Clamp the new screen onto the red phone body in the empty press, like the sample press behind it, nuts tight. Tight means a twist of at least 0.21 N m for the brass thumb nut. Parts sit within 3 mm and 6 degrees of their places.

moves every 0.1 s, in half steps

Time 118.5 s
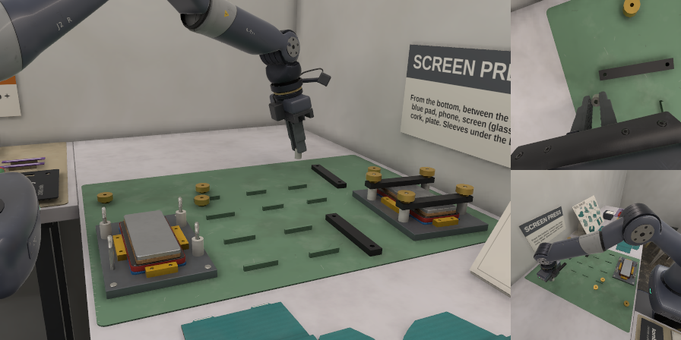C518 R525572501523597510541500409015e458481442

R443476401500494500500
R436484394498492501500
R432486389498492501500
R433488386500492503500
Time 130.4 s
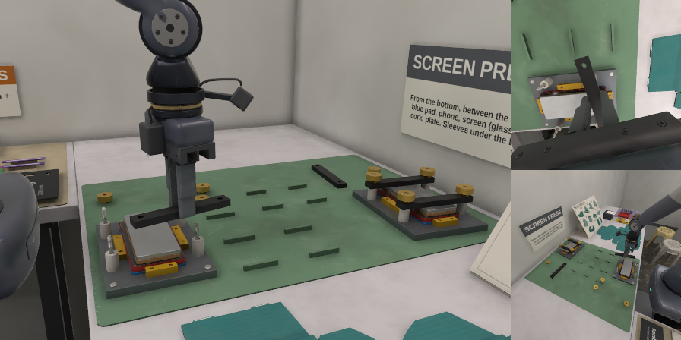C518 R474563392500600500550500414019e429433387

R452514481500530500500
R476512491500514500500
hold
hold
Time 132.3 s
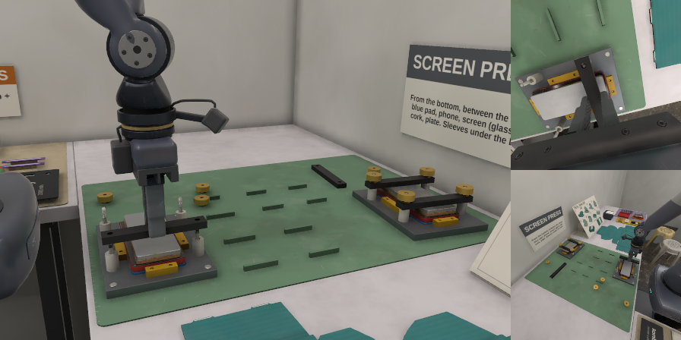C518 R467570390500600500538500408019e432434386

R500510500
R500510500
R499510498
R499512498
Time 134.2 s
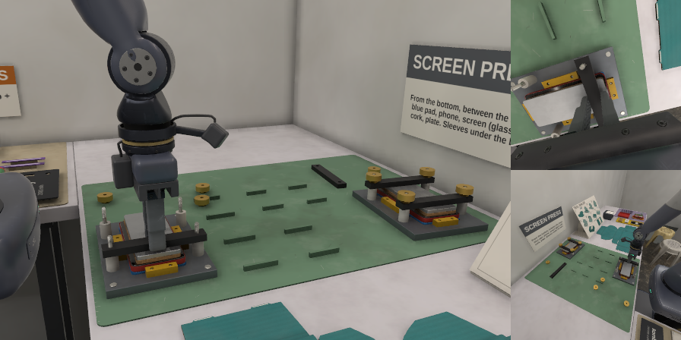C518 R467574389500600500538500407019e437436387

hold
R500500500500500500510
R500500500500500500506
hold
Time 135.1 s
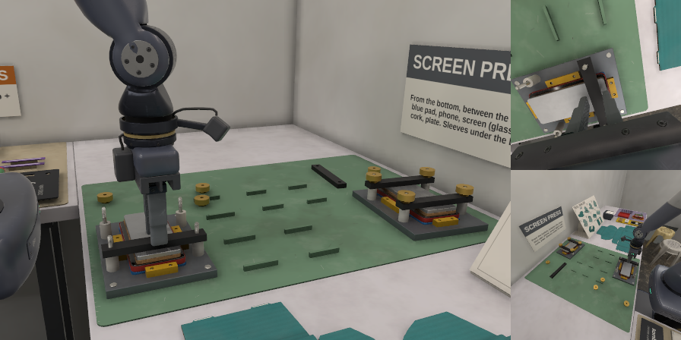C518 R468570390500600500539500408025e435435387

R529456539500482500500
R551476564500470500500
R570494583500462500500
R576506593500458500500
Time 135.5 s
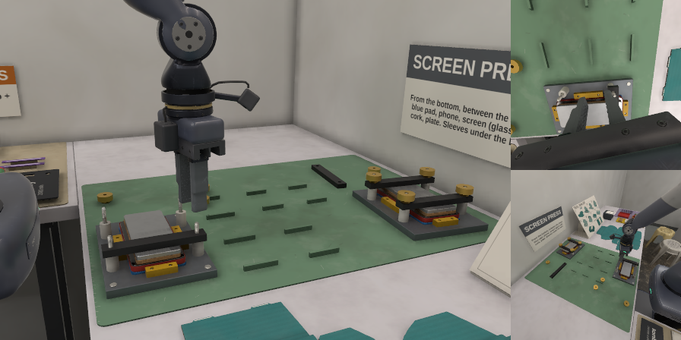C518 R480566405500600500560500420030e434435392

R580510598500454500500
R580512597502454499500
R580512597503454500500
R581512599503454500500
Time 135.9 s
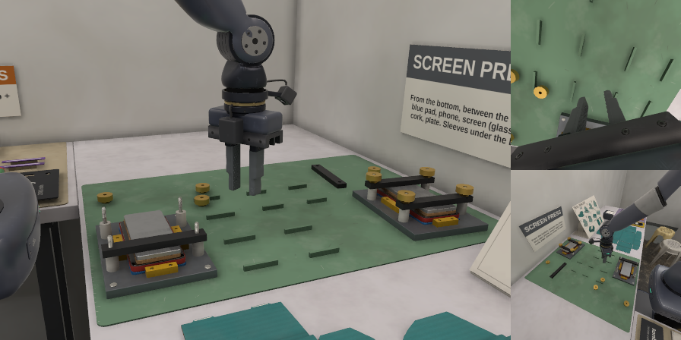C518 R498569427500600500584500446030e447444404

R578510599502454499500
R580510600500454500500
R581512599500454500500
R579512596502454499500
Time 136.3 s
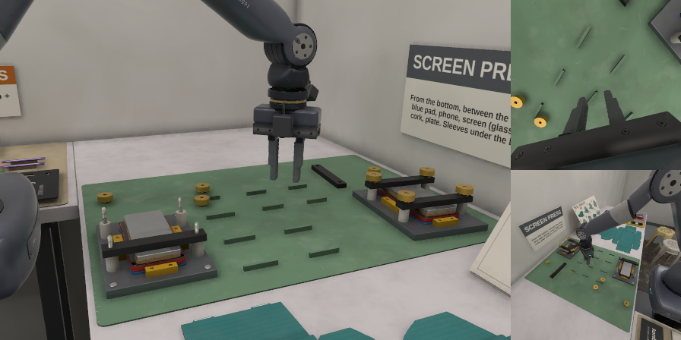C518 R516571449499600499598501479030e458457416

R581510599502454499500
R579510596502456499500
R572510586502458499500
R567508580502462499500
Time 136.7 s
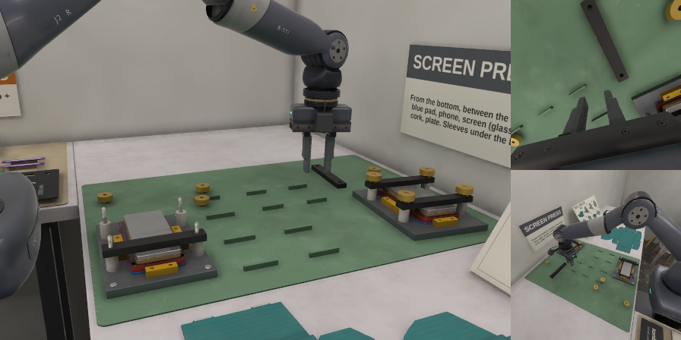C518 R533574470499600499599501512030e467478427

R559504568503468497500
R547504557503474497500
R532500536502482499500
R514500517
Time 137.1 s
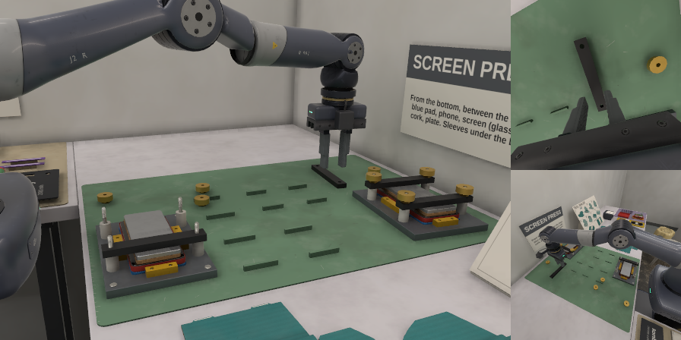C518 R542575481499600500596501529030e473501434

hold
hold
hold
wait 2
R499496496
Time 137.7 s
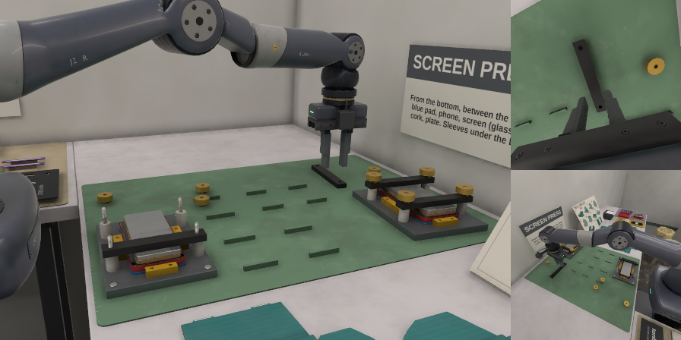C518 R542575481500600500596500529030e473502434

hold
hold
R497498497
hold
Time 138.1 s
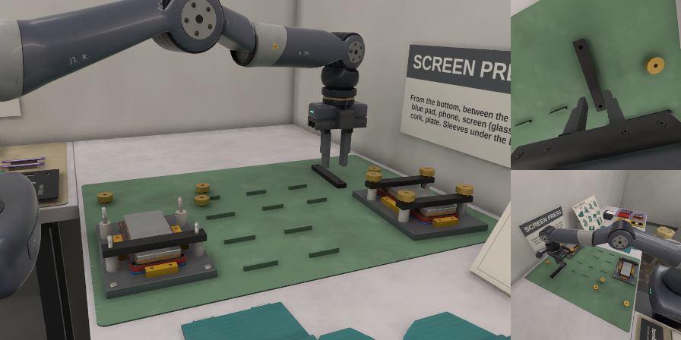C518 R542575481500600500596500528030e473501434

R499500498
R499514498
R497528500
R497532500
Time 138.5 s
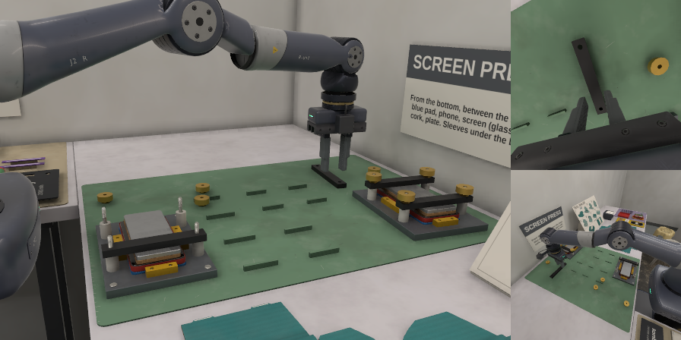C518 R542578481500600500596500528030e473503434

R499526498
R499518498
R499510498
R499502498
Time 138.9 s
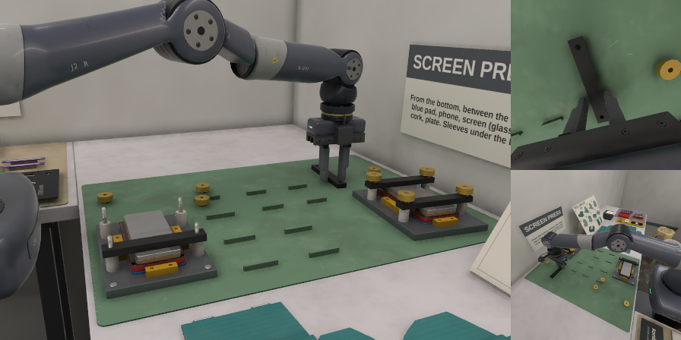C518 R542583481500600500596500528030e473506434

hold
R499498498499500498484
hold
hold
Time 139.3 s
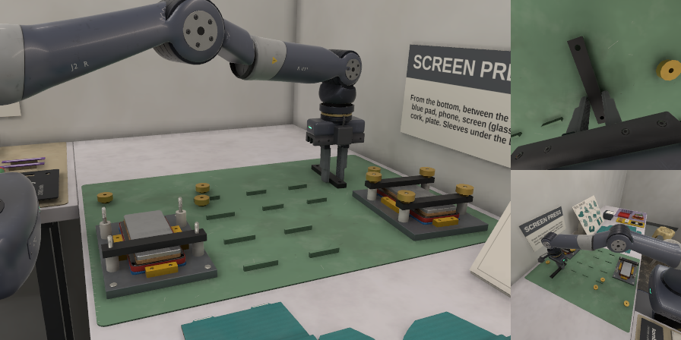C518 R542583481500600499596500528020e473506435

hold
hold
R500498497500500500493
R500498497500500500504
hold
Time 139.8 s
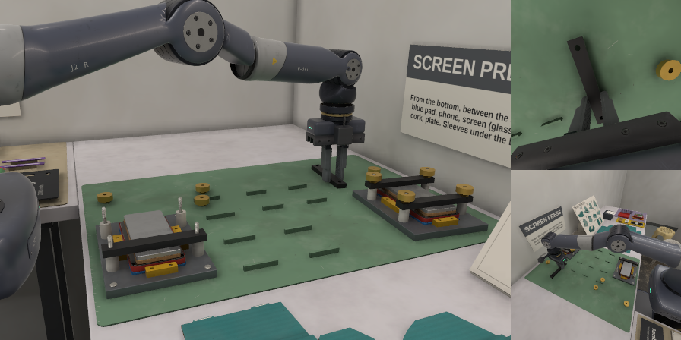C518 R542583481500600499596500529019e473506435

hold
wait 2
R485478486502506499500
R469458474502514499500
R450454458501522502500
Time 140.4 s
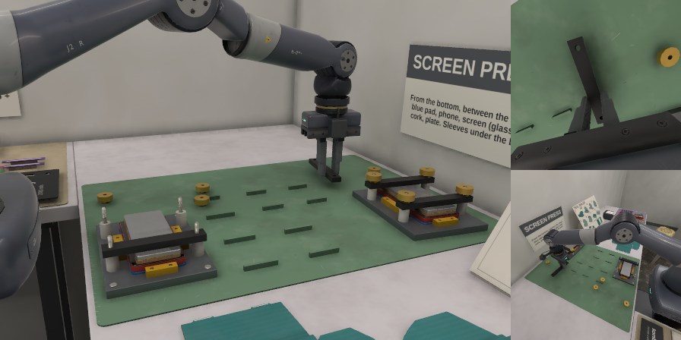C518 R538578477501600500598499522019e471494433

R434466446500530503500
R418472434500538500500
R404478424500544500500
R402484421500546503500
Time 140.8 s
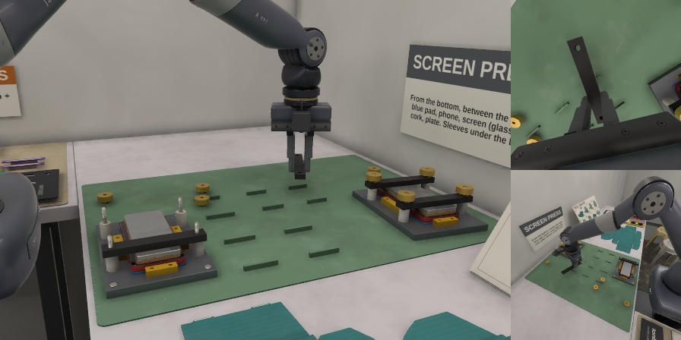C518 R519572463501600500600499491019e462468426

R401486420500546503500
R402486421500544503500
R401484420498544501500
R402484421498544501500
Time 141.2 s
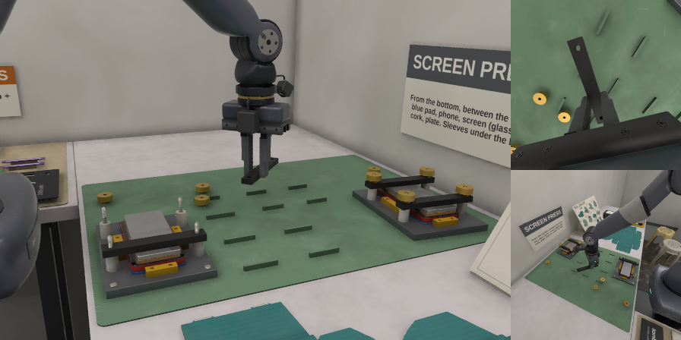C518 R498569446501600500591499458019e450451416

R401484420500546503500
R401484420500546503500
R401486420498546501500
R403486423498544501500
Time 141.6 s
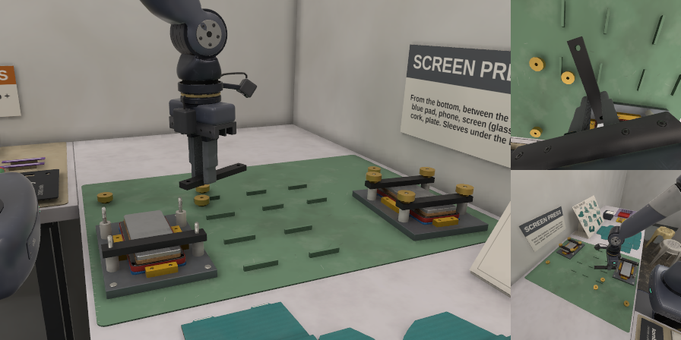C518 R476566429501600500571500430019e436439406

R406484423500544503500
R406486423501544502500
R410492427500542500500
R429504443498534501500
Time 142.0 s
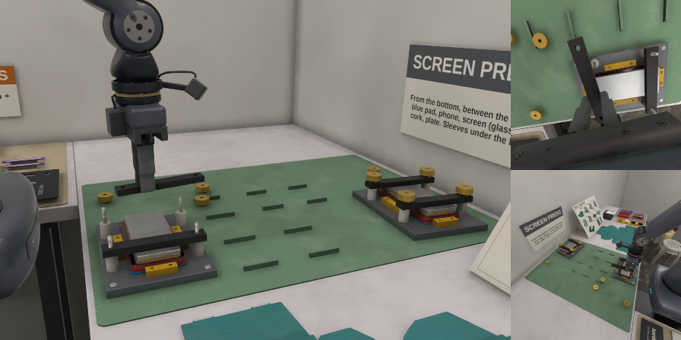C518 R457564413501600500545500411019e422431395

R453514461498522501500
R479512482500510500500
R493504492500504500500
hold
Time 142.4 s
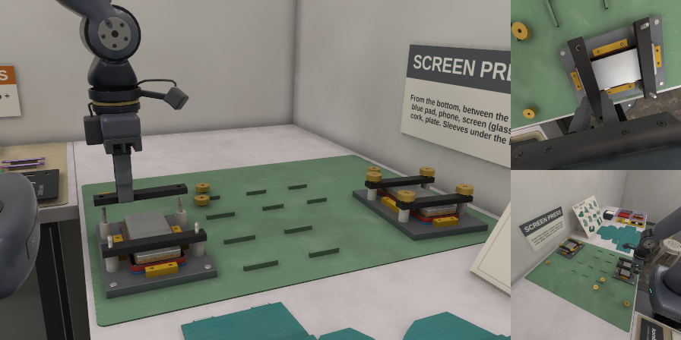C518 R452566410500600500538500407019e420431394

hold
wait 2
R500500500
R500502500
hold
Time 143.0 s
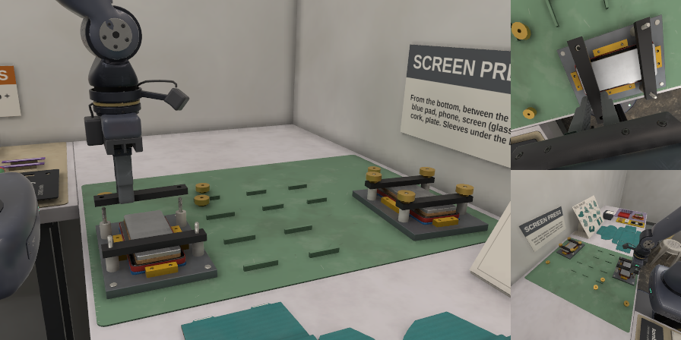C518 R452566410500600500538500407019e420431394

R500500500
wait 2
R500500500
R500504500
R500508500
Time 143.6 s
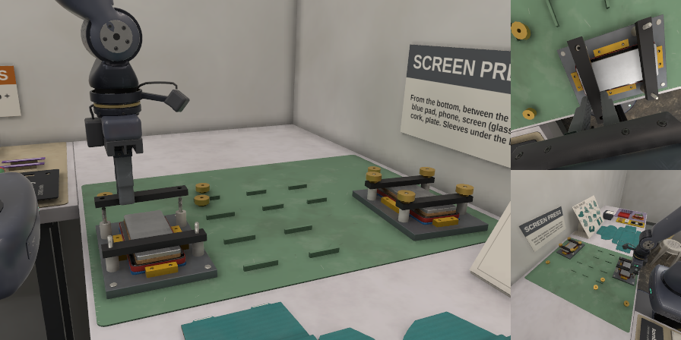C518 R452567410500600500538500407019e421431394

R500510500
R500510500
R500510500
R499510498
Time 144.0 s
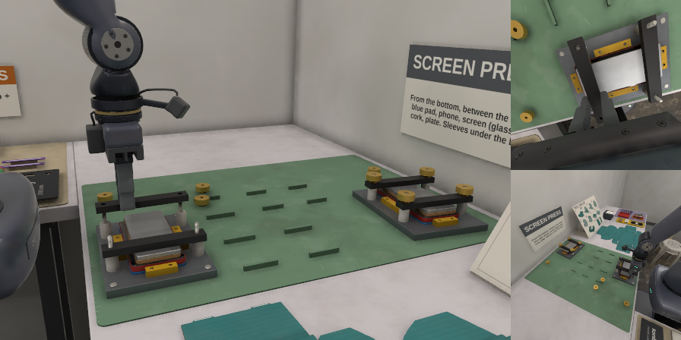C518 R452569410500600500538500407019e424432396

R499510498
R500510500
R500510500
R502510499
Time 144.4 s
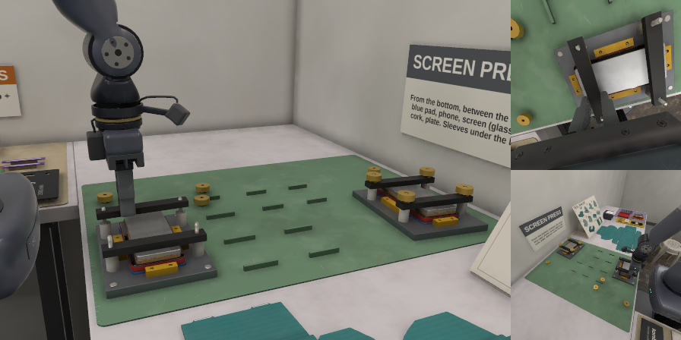C518 R452572410500600500538500407019e427433398

R500510497
R500510500
R500510500
hold
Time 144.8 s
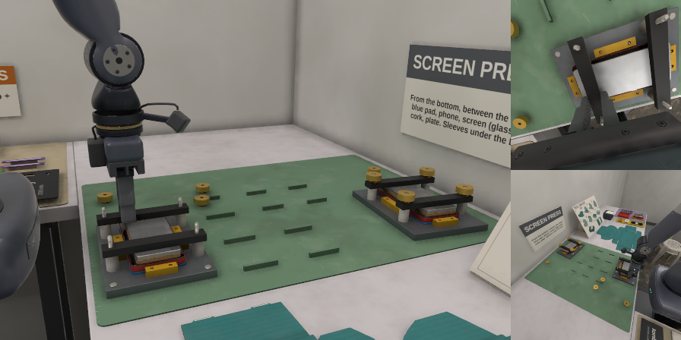C518 R452574410500600500538500407019e430435399

hold
hold
R499498498
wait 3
R502500499500500500510
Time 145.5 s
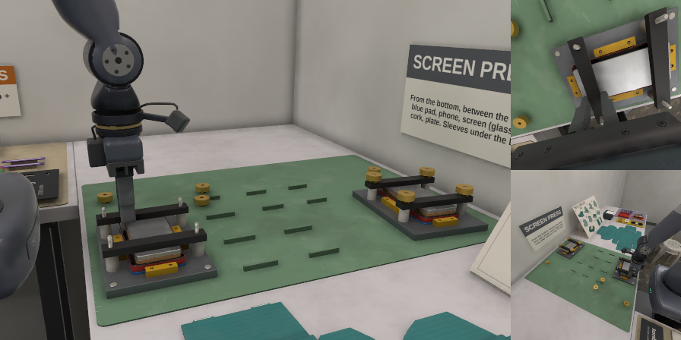C518 R452574410500600500538500407019e430434399

R502500499500500500506
hold
hold
hold
hold
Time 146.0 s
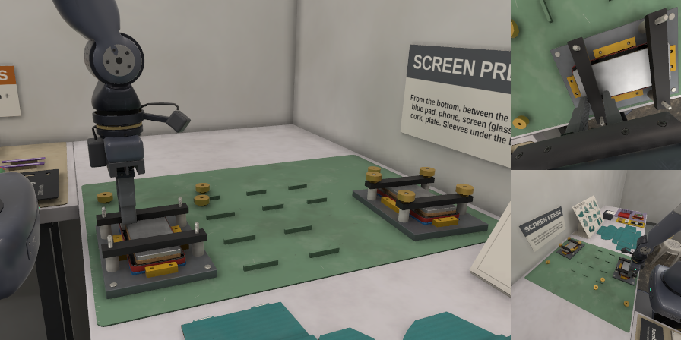C518 R452574410500600500538500407025e430435399

R501476504500494500500
R508456512500484500513
R522470531500458500500
R536496553500432500500
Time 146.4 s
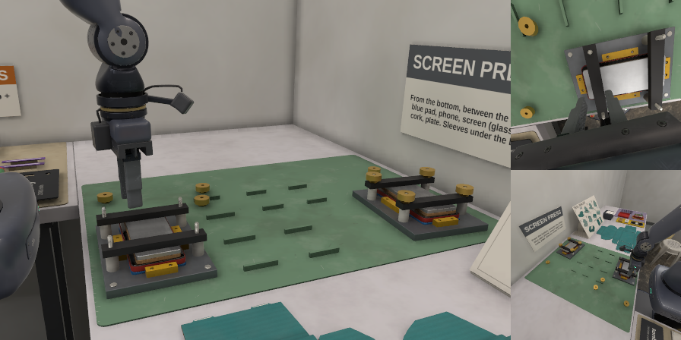C518 R455568414500600500552500415038e424432397

R545512567500416500500
R548516573500408500500
R546516571500408500500
R546514571500408500500
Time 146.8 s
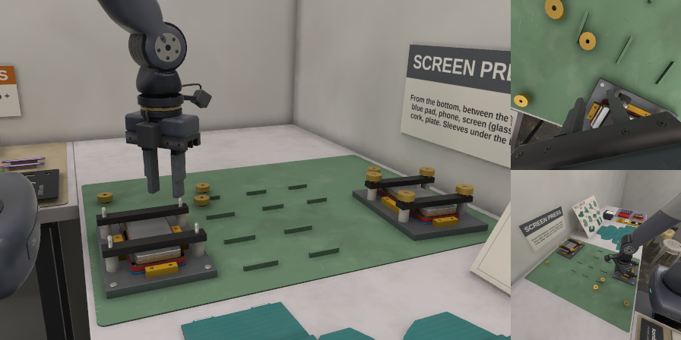C518 R465571429500600500594500466038e433438407

R546514568500412500500
R544514565500416500500
R536512553502430499500
R524508537503450500500
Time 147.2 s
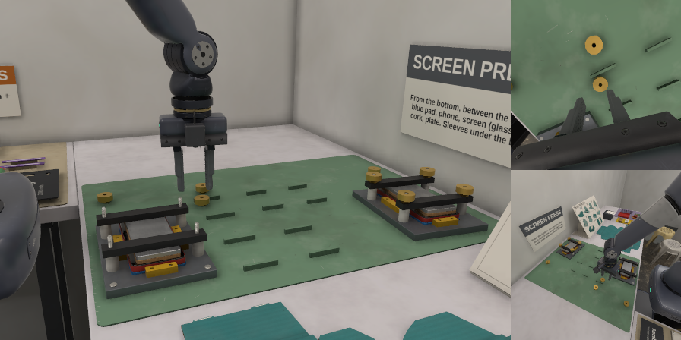C518 R475574444500600499596500527038e439444416

R511502519501474502500
hold
hold
hold
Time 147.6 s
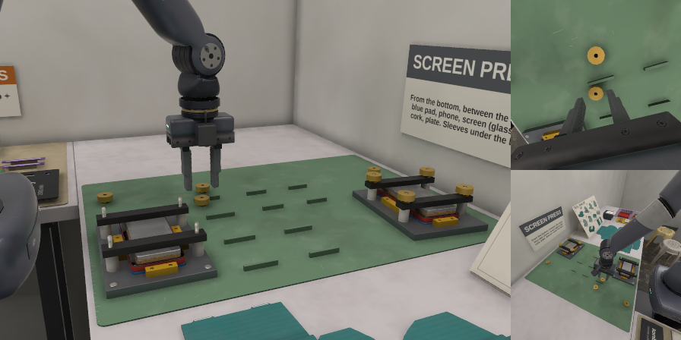C518 R476575446499600500592501538038e441445417

hold
R500500497
hold
R499500496
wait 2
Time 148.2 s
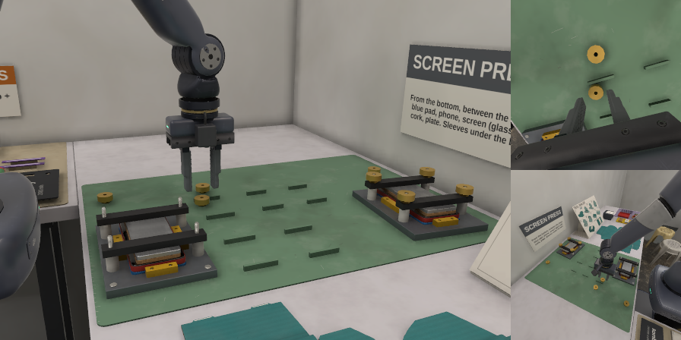C518 R476575446499600500593501538038e441445417

hold
R499512498
R500526500500500497500
R498532501
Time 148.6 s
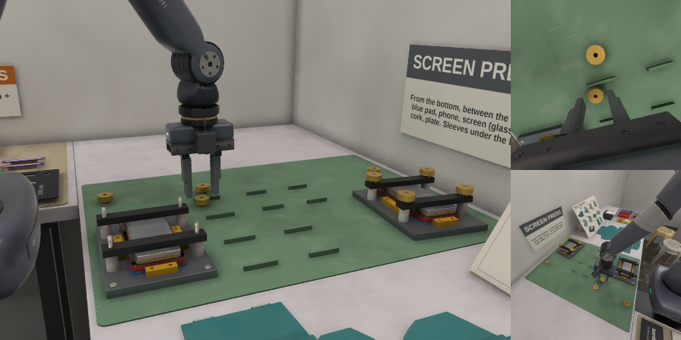C518 R476579446501600500593500538038e442447419

R497526500
R499516498
hold
hold
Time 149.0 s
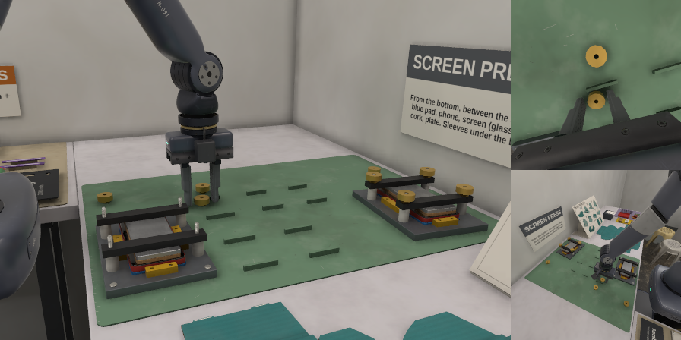C518 R476582446501600500593500538038e444449421

R500498497500500500485
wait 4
R499498498500500500497
hold
hold
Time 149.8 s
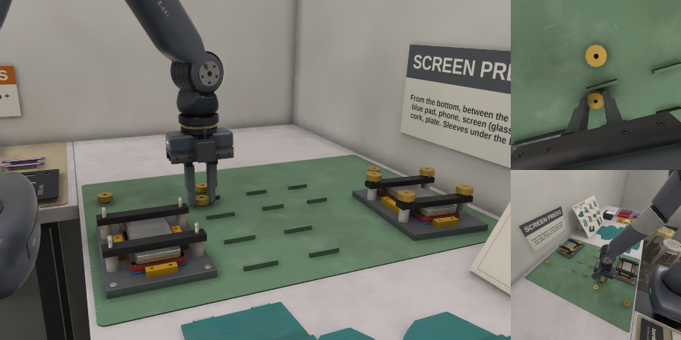C518 R476582446500600500593500538026e444449420

hold
hold
R500498500
hold
R499498498
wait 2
R498474489500486500500
R496452477500470500500
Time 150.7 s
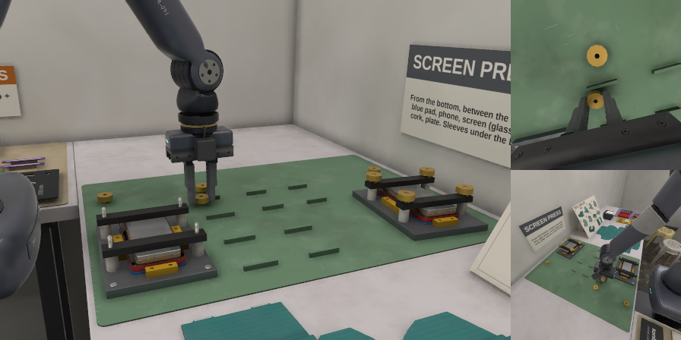C518 R476580446500600500591500542026e443447419

R493444458502448499500
R491450444500428500500
R490456434500414500500
R488464428500408500500
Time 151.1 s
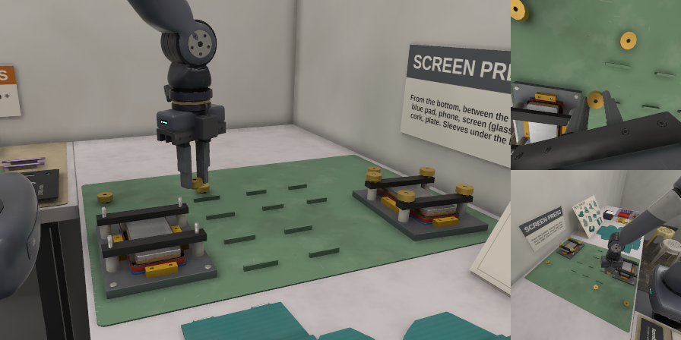C518 R474569434501600501559499581026e436439408

R489470430500410500500
R490474434497410500500
R492488446497426500500
R494502457500442500500
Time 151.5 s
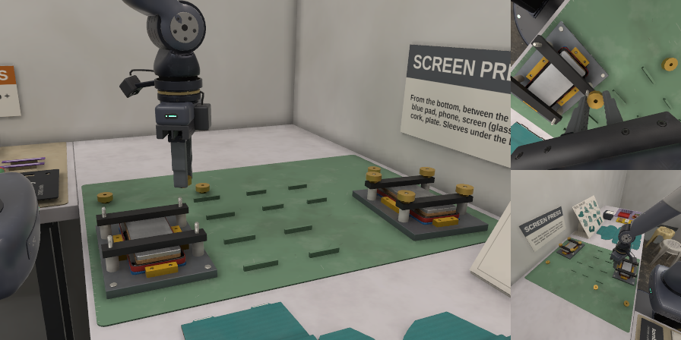C518 R472564420500600500499500600026e430435399

R496506477500470500500
hold
hold
hold
